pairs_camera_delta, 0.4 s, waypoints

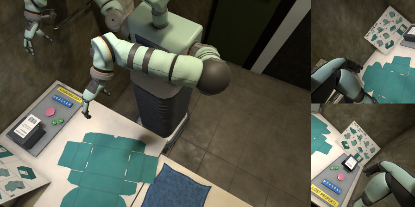R -519 -260 821, 3 49 87, -59 71 -38, 81, tips 13 -10 103, 18 89 104, 3 90 105. L -196 1 612, 2 49 87, 59 -71 39, 81, tips 13 10 103, 18 -89 104, 3 -90 105. Base. Camera 1757, -2 -49 -87

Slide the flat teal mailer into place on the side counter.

R: position x=+1 y=-3 z=+0 rotation rx=-0.1 ry=-0.1 rz=+0.0 | L: position x=+1 y=-3 z=+0 rotation rx=+0.0 ry=+0.1 rz=-0.1 | base forward=+9 left=+5 turn_left=+4.5
